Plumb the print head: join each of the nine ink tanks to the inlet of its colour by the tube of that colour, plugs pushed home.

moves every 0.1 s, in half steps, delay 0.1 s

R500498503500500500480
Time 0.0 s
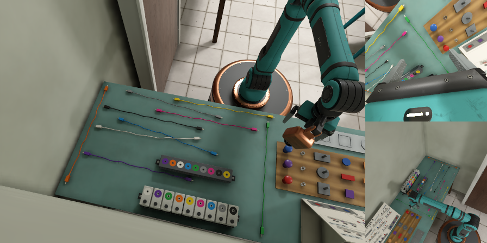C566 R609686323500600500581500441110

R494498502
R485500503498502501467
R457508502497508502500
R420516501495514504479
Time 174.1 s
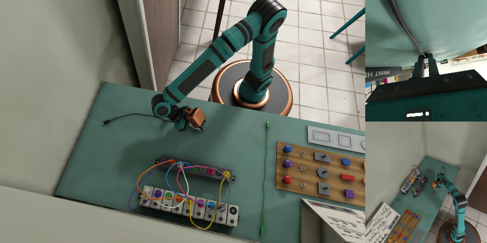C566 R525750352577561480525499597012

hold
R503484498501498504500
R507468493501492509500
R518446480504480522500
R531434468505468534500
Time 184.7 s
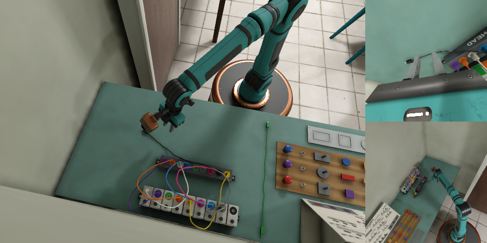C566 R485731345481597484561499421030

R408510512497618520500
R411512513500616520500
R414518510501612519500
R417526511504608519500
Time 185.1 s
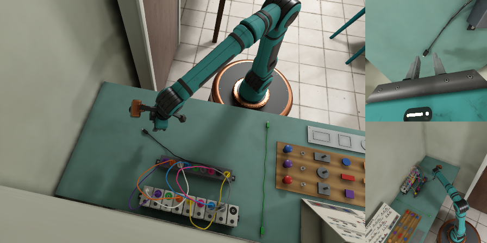C566 R470734347466594501497500400030

R434532508506586515500
R455532506505560511500
R478522504505532506500
hold
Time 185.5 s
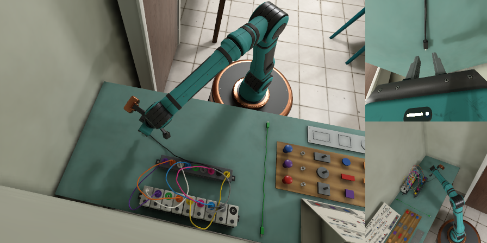C566 R459739349464591519453500411030

hold
hold
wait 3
R504498499
hold
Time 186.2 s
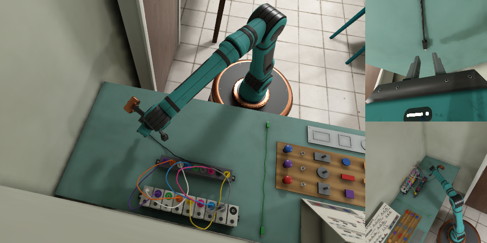C566 R458740349464591522448500414030

hold
hold
R503500500502500506500
R503504500508500514500
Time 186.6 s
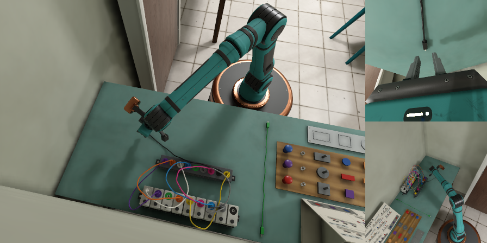C566 R458740349464590522448500414030

R504518499519500533500
R503528498531502549500
R505538496534502557500
R504538495531500554500
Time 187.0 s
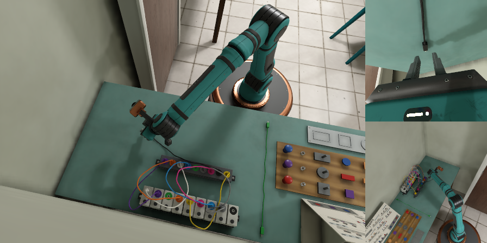C566 R459744349448579532448500415030

R503534498521500539500
R504524499
R501514502504500509500
R501506502501500502469
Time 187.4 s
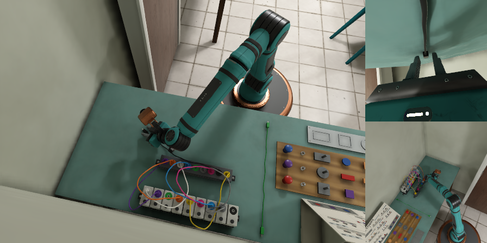C566 R459750348433562541447500415030

hold
hold
hold
hold
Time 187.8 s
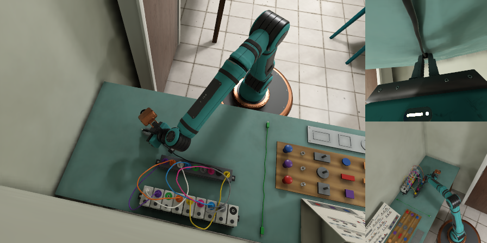C566 R459750348433562541447500415011

hold
R511478495499492498500
R525458487498480497500
R552430473495454489500
R578416461494430482500
R592420453492412476500
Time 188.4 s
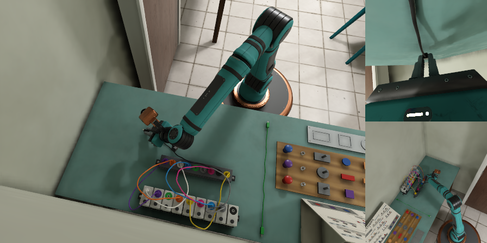C566 R462745346431563534456500410011

R594430452494406475500
R588444454497408475500
R582450456501414477500
R577452457504418478500
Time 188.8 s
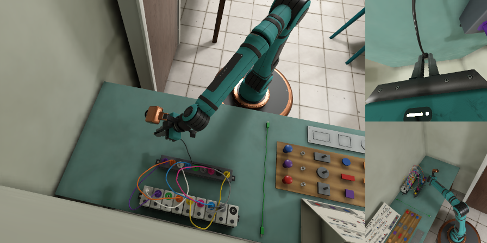C566 R477734338433574498505501400011

R576454458505420479500
R577454460508420480500
R580452457510416480500
R586450455515410479500
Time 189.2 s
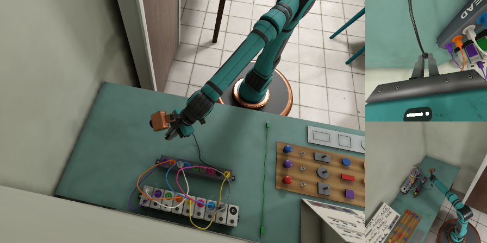C566 R489727331449582473549501413011

R594446449520400480500
R604440442525390480500
R612436439528384485500
R618434438531380488500
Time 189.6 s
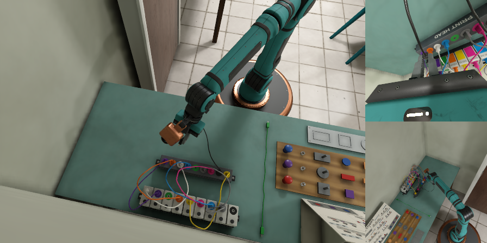C566 R504718323477590462587502451011

R619432439533378494500
R618434438534378500500
R616434439533378505500
R618436438533380511500
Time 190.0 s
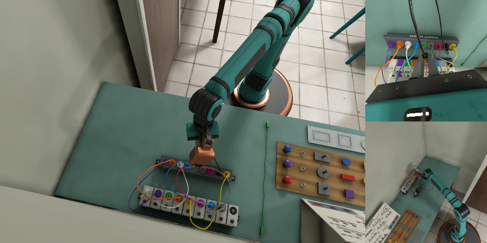C566 R522708312503596474598502518011

R615436434531380519500
R615438427530380528500
R607446406529382541500
R599458377528384556500
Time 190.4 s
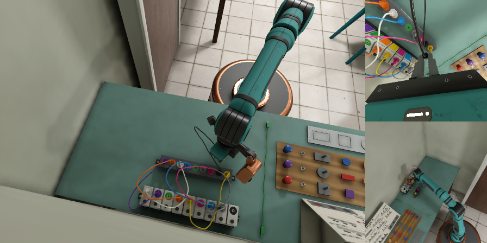C566 R541698301503600495564501577011

R583480349521392574500
R567502329512400585500
R539540339500416579500
R511576361492436565500
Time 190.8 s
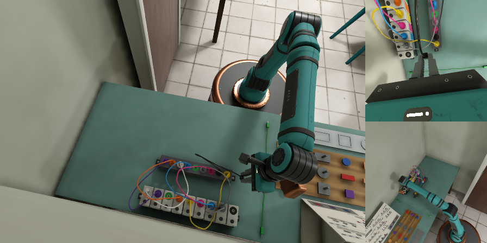C566 R554693282473596503511500599011

R482612407490458541500
R467628447
R468612479
R475582493498498501500
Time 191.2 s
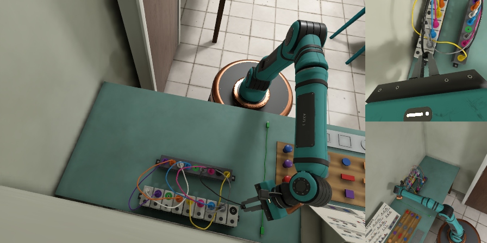C566 R555709259442580485475499597011

R487544502
R495520504
hold
hold
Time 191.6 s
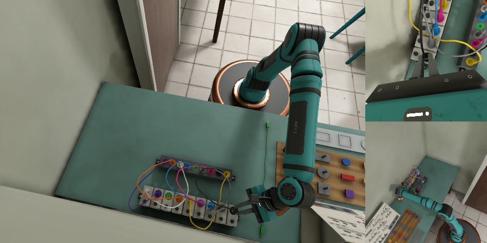C566 R552720258442580484474500596011

hold
hold
hold
hold
R496496505
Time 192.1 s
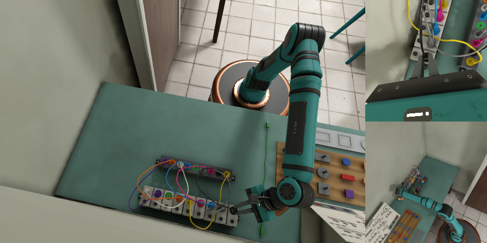C566 R552721258442580484474500597011

hold
R496496505
hold
hold
R498502501
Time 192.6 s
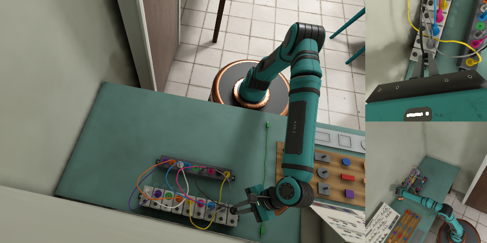C566 R552720258442580485474500597011

R500508500498500501500
R500514500
R501516502
R500516503
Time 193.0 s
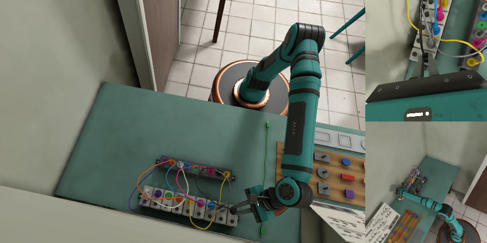C566 R552722258442580484474500597011

R498520501
R498522501
R498522501
R498520501
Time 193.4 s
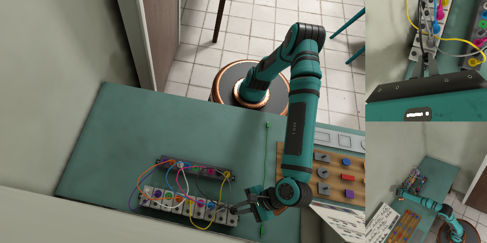C566 R552724258441579484474500597011

hold
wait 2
R497504502
R497496502
R497494502
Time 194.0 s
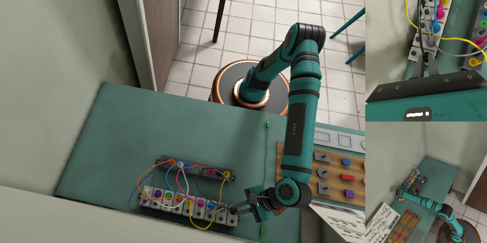C566 R552724258441579484474500597011

hold
hold
hold
R500494503500500503510
R500494503500500503509
